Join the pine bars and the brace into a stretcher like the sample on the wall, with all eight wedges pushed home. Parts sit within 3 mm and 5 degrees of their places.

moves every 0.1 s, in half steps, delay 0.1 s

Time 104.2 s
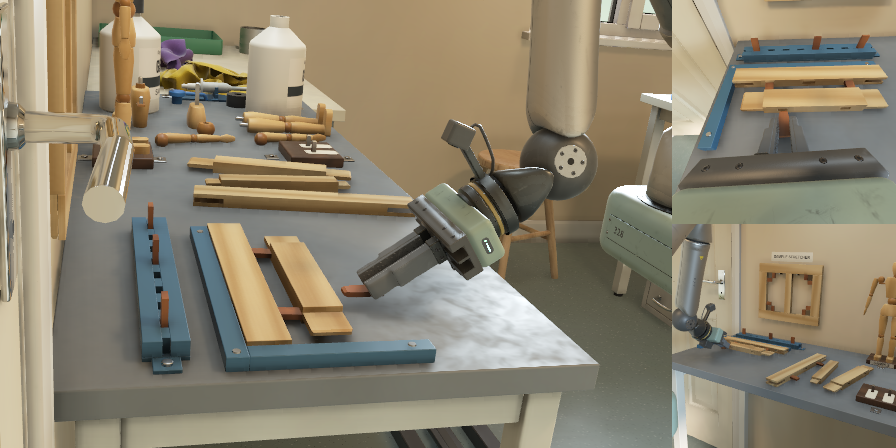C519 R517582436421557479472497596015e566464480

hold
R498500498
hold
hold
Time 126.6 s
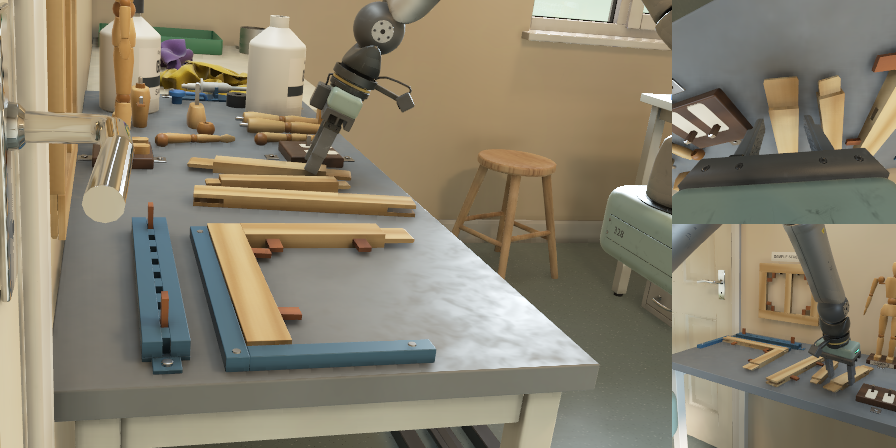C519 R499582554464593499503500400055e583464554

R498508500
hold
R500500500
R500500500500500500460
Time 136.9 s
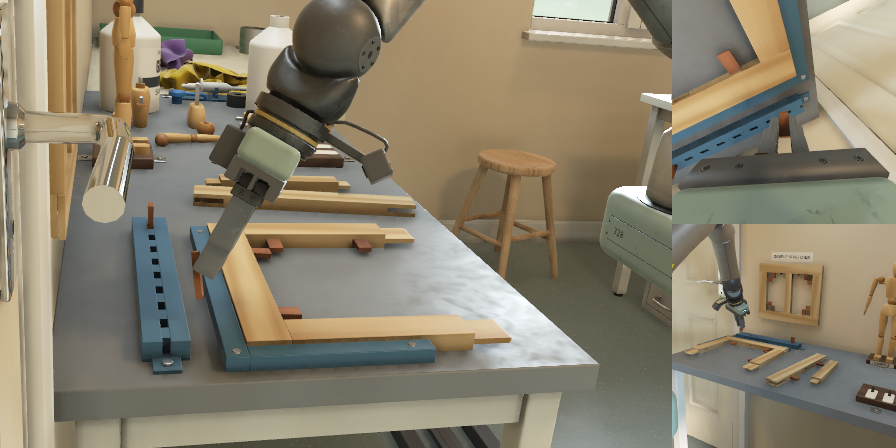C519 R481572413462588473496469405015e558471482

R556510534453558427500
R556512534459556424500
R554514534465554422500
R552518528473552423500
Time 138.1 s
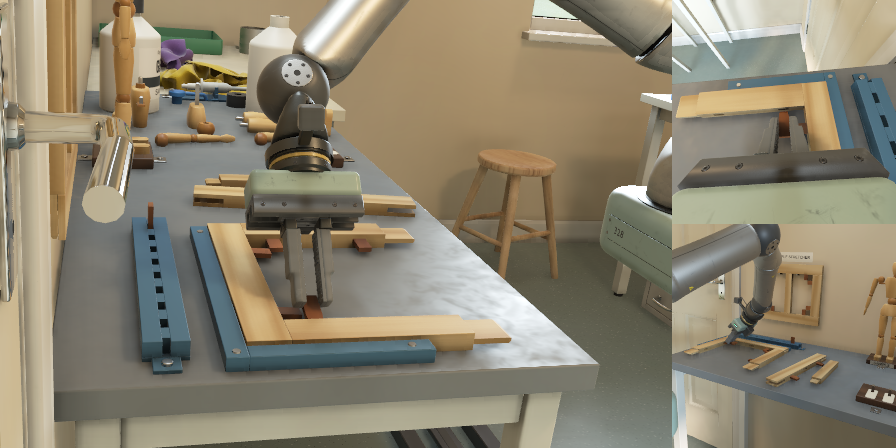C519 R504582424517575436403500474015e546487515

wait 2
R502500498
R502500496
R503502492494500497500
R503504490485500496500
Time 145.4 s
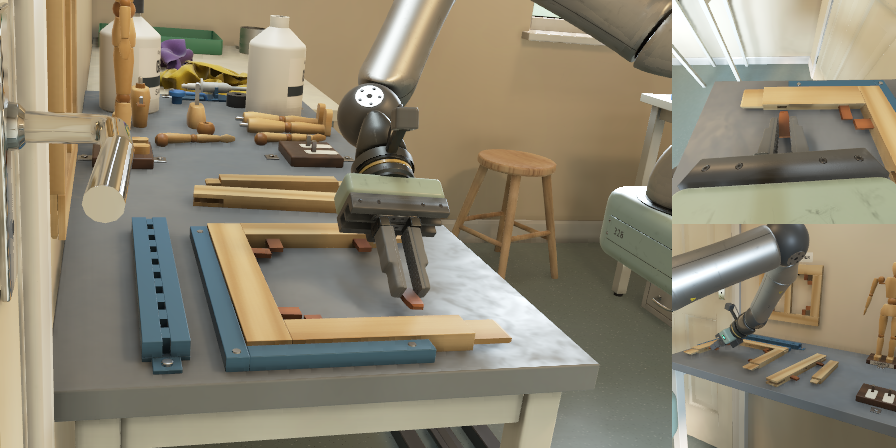C519 R529581433521558421404496471015e552492542

R503510492e493506495
R502504498e498502496
Re500500498
hold
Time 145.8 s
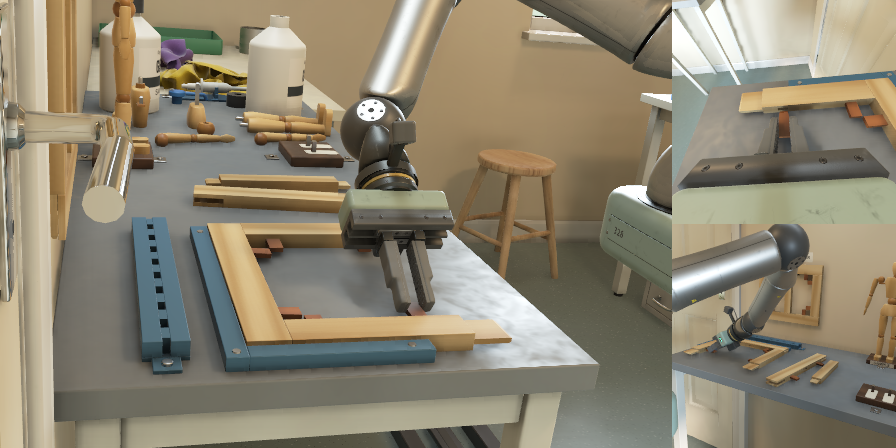C519 R530583431521557421403500474015e550494541

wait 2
R500500498
R501498494
R503498492
R503500490
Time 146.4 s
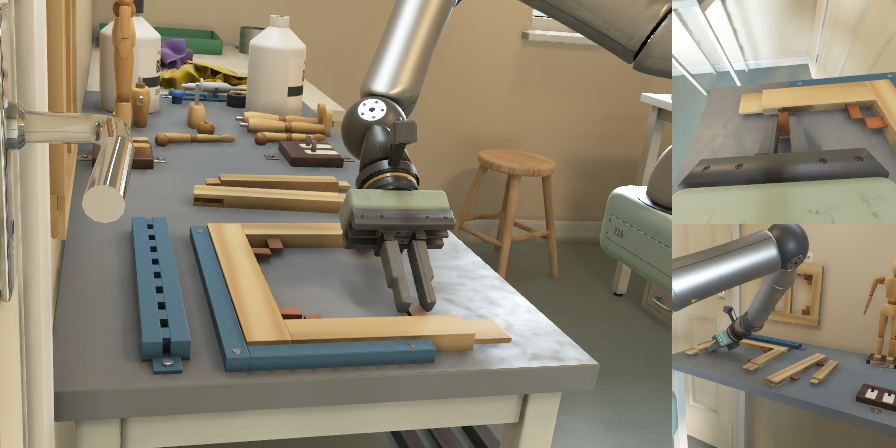C519 R530583431521557421403500474015e550494540

R504500485
R506500481
R506500481
R502500486
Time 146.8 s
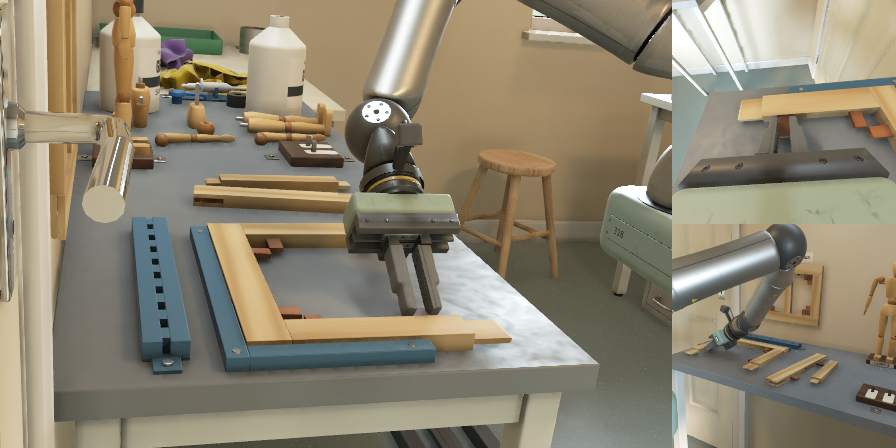C519 R531583427521557421403500474015e549494538

R501500492
R502500496
hold
hold
R502500498500500500510
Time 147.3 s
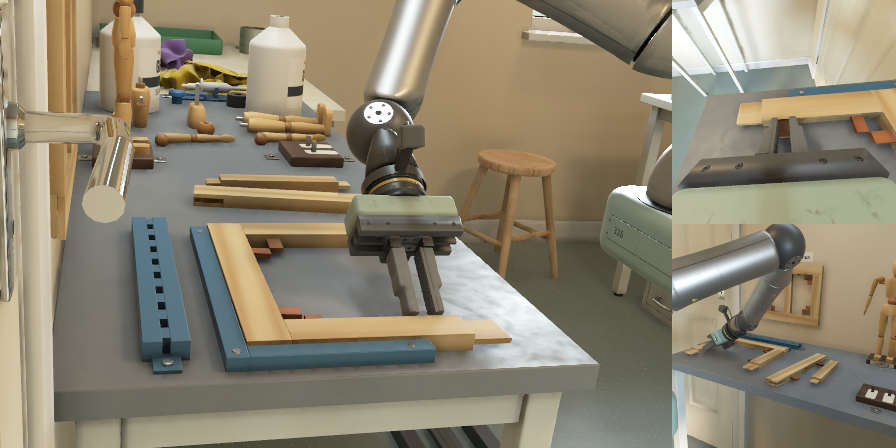C519 R531583426521558421403500474015e548494537

R502500498500500500509
hold
hold
R500496500
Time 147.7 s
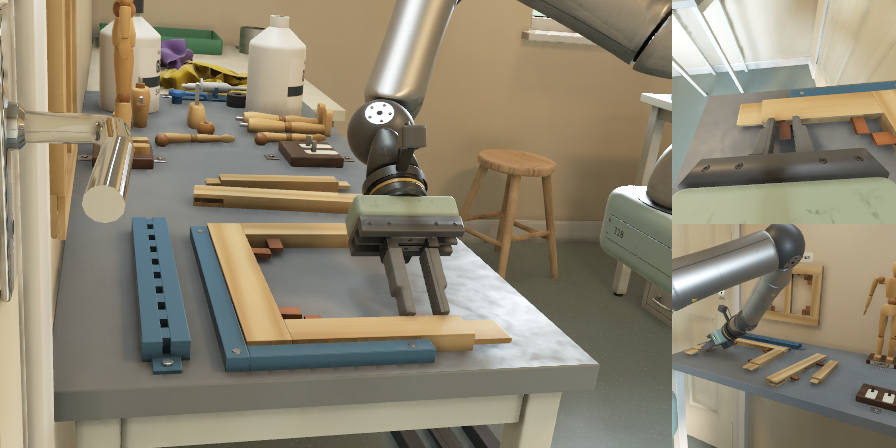C519 R531583425521558421403500474024e548494537

R498490502
R495480513
R493470523503498506500
R485468544506492515500
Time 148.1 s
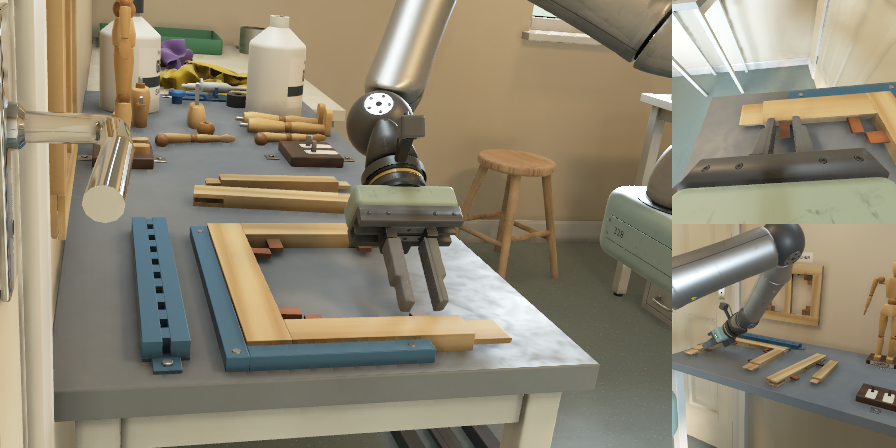C519 R531581426521558421403500474024e550492537

R476476569509486529500e539454528
R467484593513480541522
R464492607516474547500
R461496613520470548500
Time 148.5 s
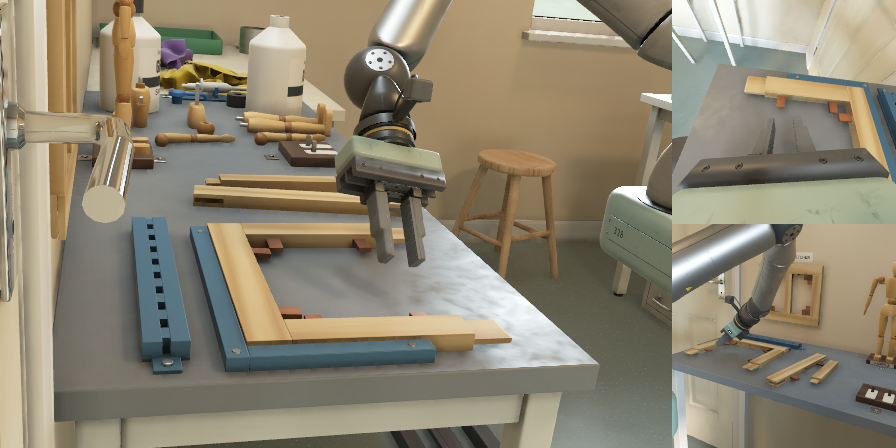C519 R525575444514569429410478461041e558482543

R459498618522468550500
R459498616524466548500
R459498618525464545500e543472521
R459496616527464543500e541476521
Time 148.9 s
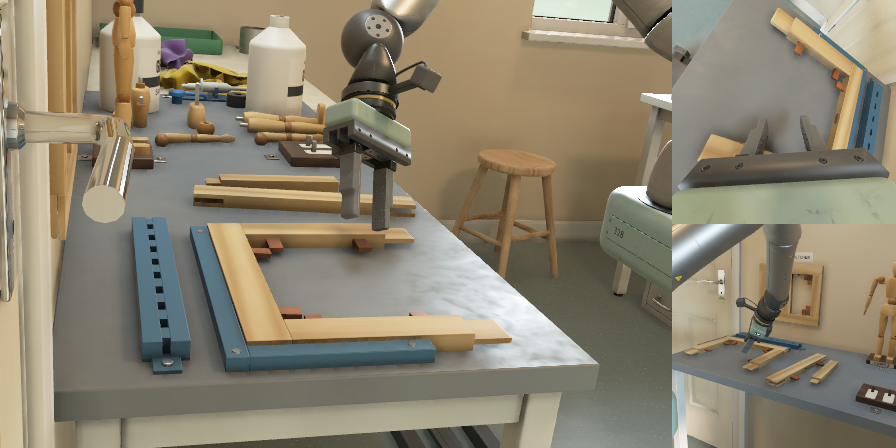C519 R516575470502583444436458436046e569472548

R459496616527464541500
R459496616529462539500
R459496616532462536500
R459498616534460534500
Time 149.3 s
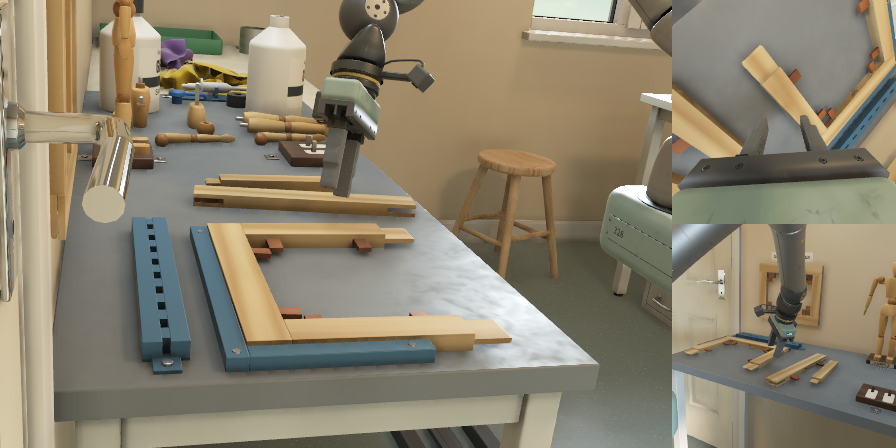C519 R507574496488591461472459413046e578467552

R459498616534460534500e524494515
R459498614534460530500e520498518
R460500609536462528500e513500511
R463508593533468522500e505504507
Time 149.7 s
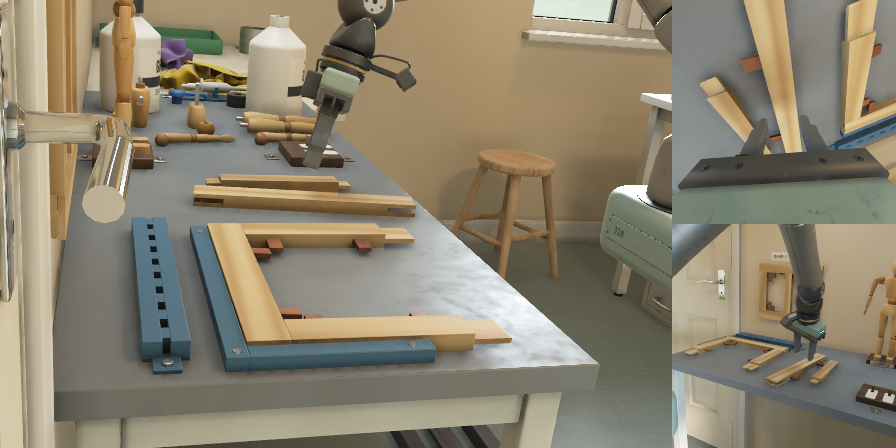C519 R498573521474595480509481402046e583466556

R468518570526474515500
R473524541517484510500
R484524516
R494516503502500502500
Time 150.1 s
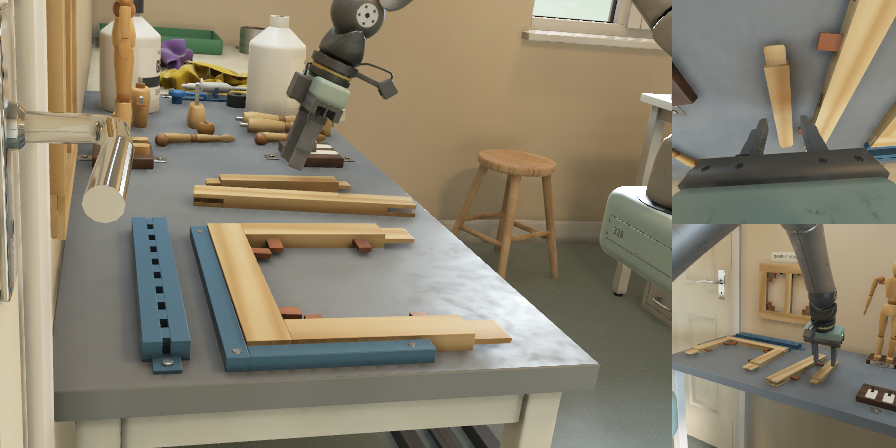C519 R492577535467594491526500403046e582468557

hold
hold
R500500500
hold
R498504498
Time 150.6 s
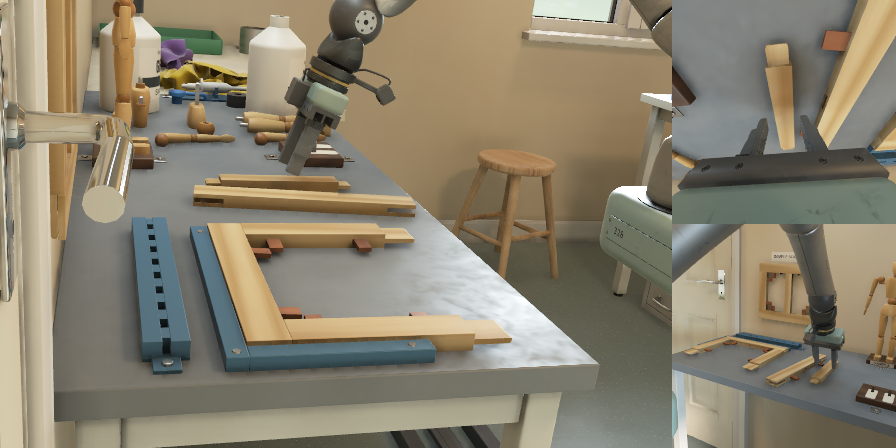C519 R491579535467594491526500403046e581469557

R496510498
R494518499
R490524497
R490526497
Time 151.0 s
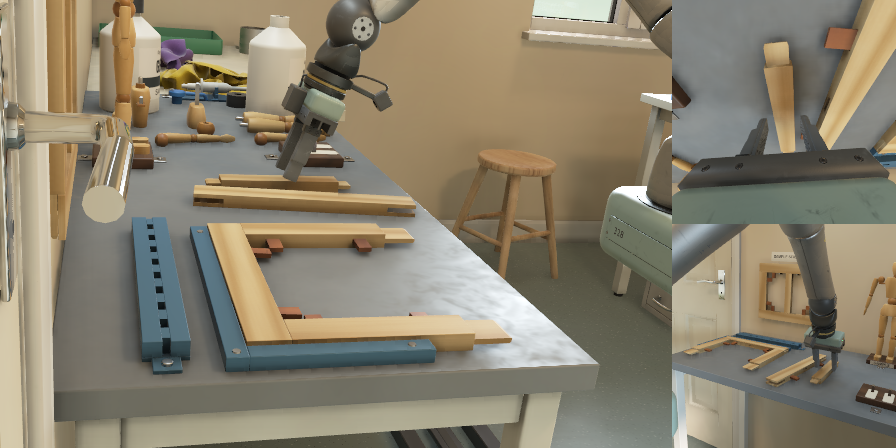C519 R490582534467594491526500403046e579470557

R492522497
R496512498
hold
hold
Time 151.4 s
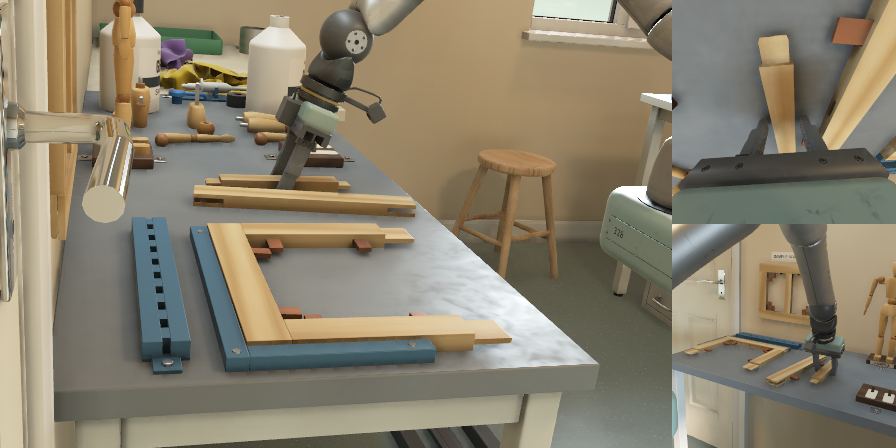C519 R489586534467594491526500403046e576473556

R500500500500500500460
R500500500500500500460
R500500500500500500460
R500500500500500500490
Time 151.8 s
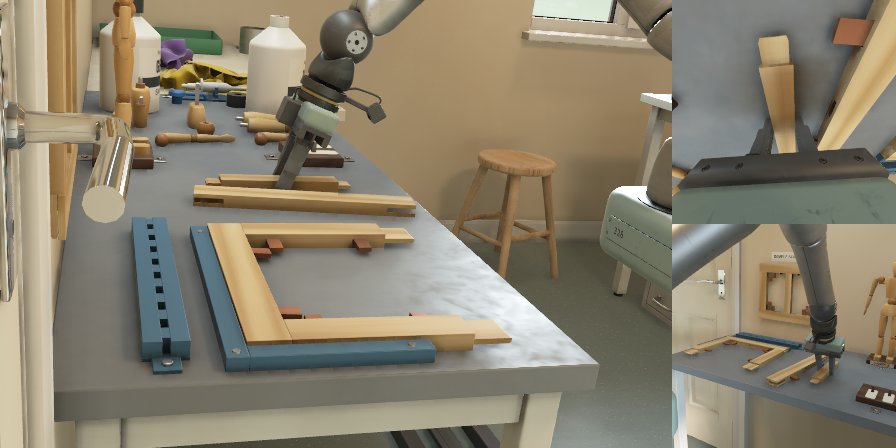C519 R489586534467594491526500403029e576473556

R500500500500500500490
R500500500500500500490
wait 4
R500488500
R500476498
R501460494
R506450483
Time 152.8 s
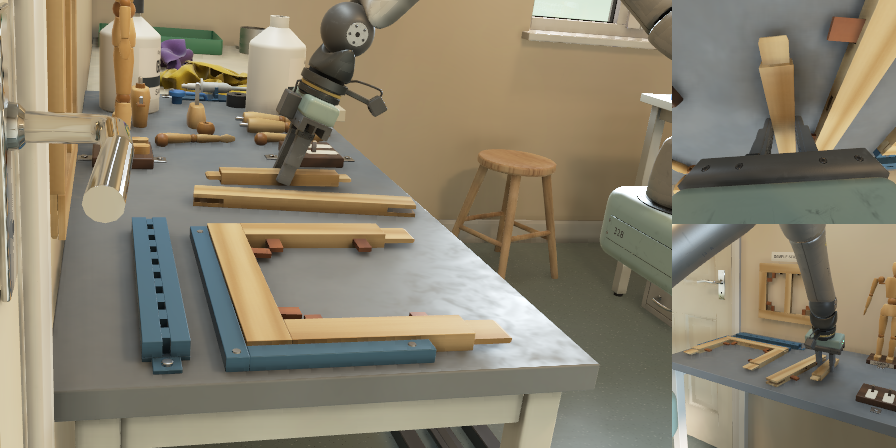C519 R489583534467594491526500403029e577471556

R515454458e520466478
R524468431e512462462
R531484406e501458441
R538494391e494458428
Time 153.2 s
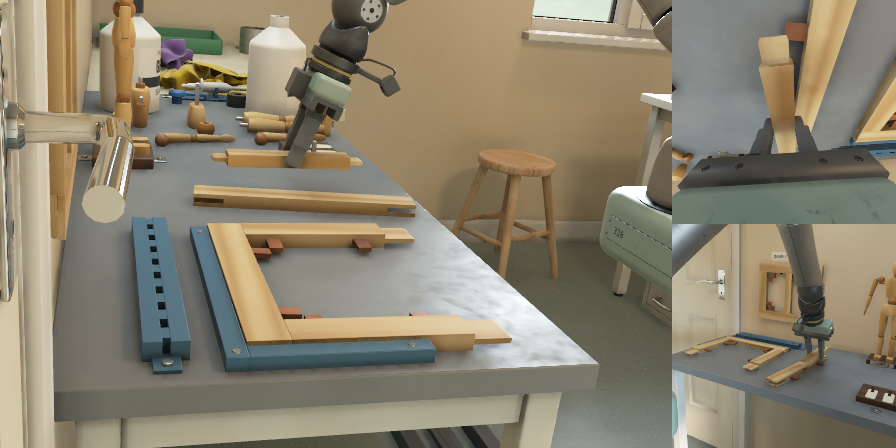C519 R493573522466594491526500403029e581464551

R541498384e493462420
R543500382e492466416
R541500382e494470414
R541500384e496476414
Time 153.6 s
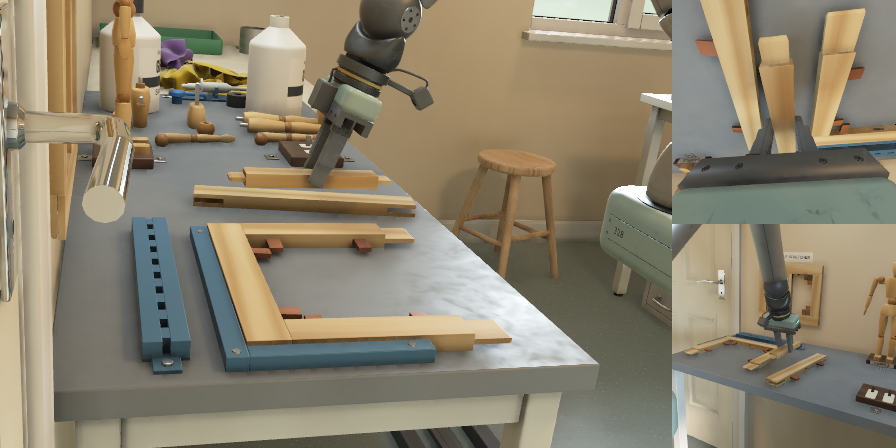C519 R502573497467594491526500403029e579455533

R541500384e498480418
R541500382e499486420
R541500384e499490422
R539502389e497494426
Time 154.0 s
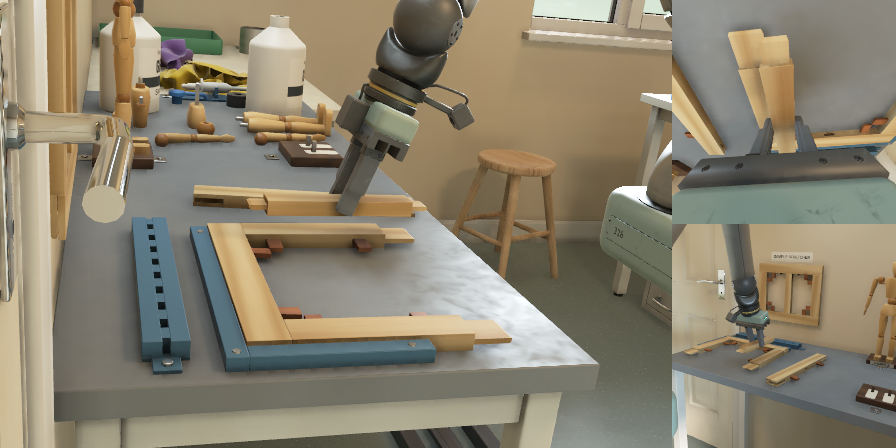C519 R509573474467594491526500403029e579451514

R533512405e492502434
R526524427e488510445
R515536456
R508542481
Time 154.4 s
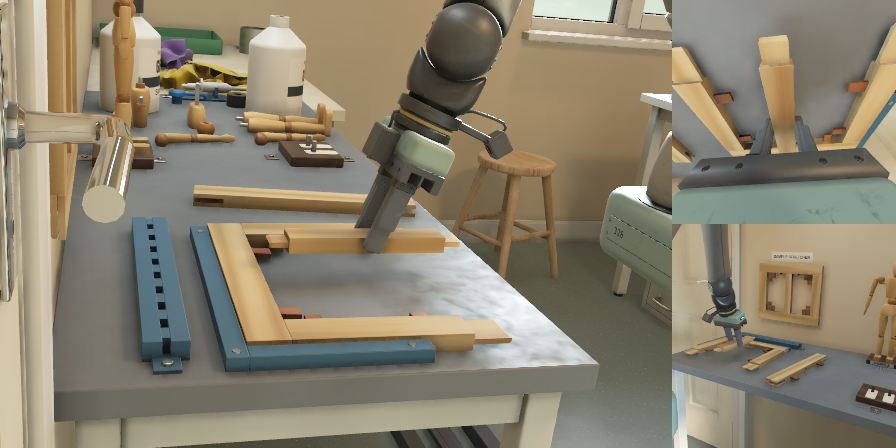C519 R517577452467594491526500403029e577451499

R503536494
R500522498
R500510500
hold
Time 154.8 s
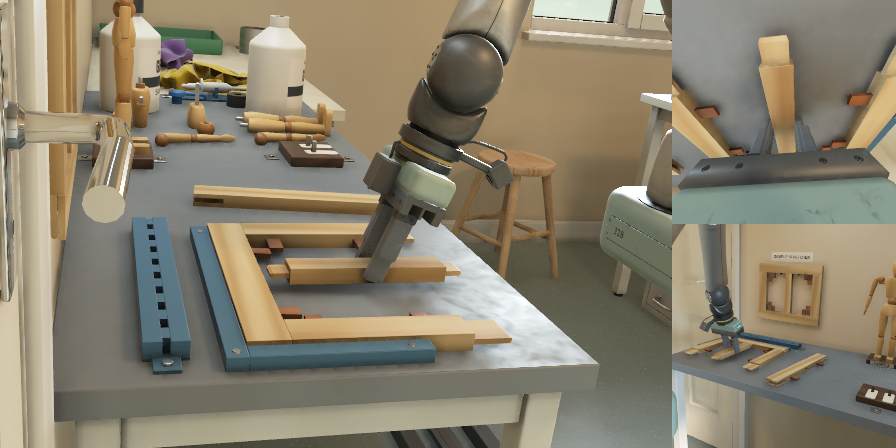C519 R518584450467594491526500403029e573454493

hold
hold
R498504500
R498506500
R496508498
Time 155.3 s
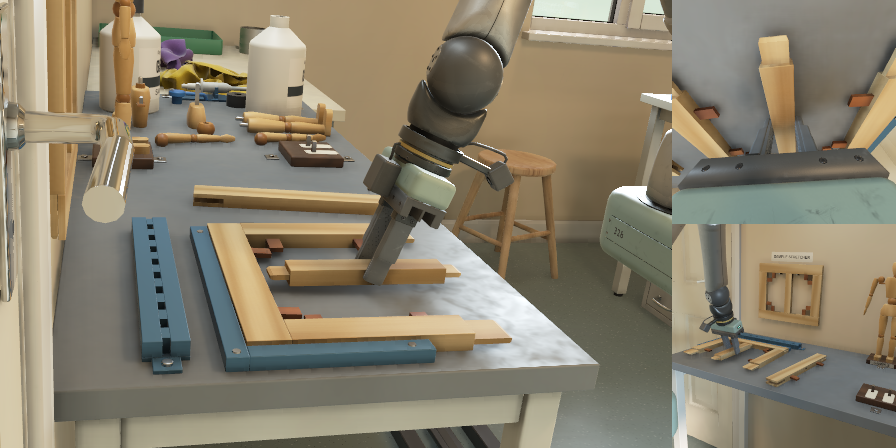C519 R518584450467594491526500403029e573455492

R494508499
R486506498
R481502494
R477500493
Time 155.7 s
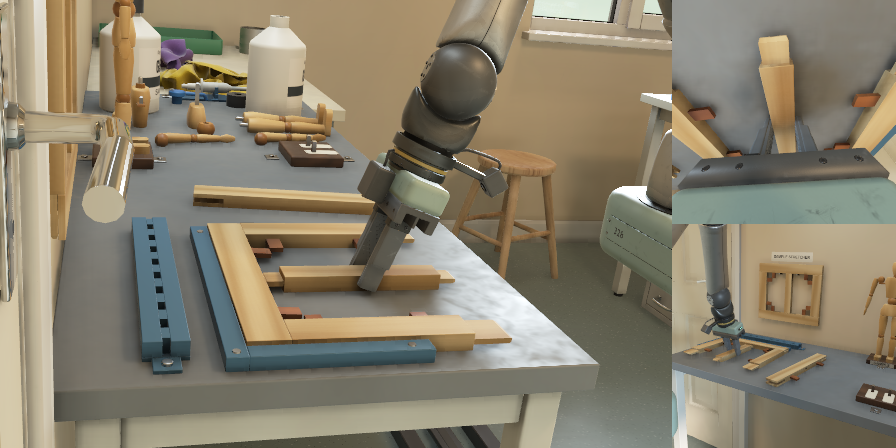C519 R516586450467594491526500403029e571456492

R477500495
R483500496
R492500497
hold
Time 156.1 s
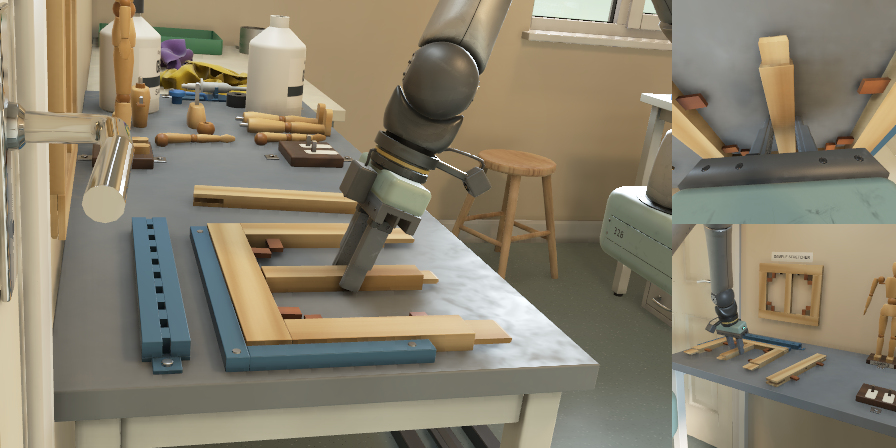C519 R511586449467594491526500403029e569458493

hold
R498502498500500500513
hold
hold
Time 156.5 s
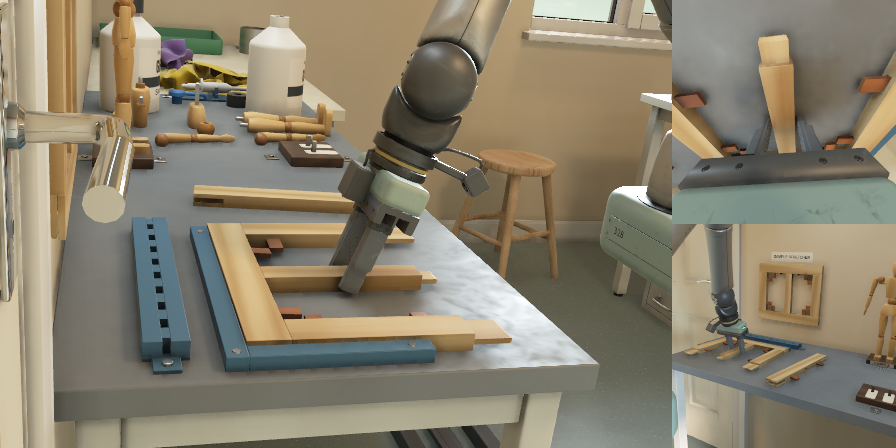C519 R511586448467594491526500403042e568458493

hold
R500494500
R500488500
R500476502
R498464504
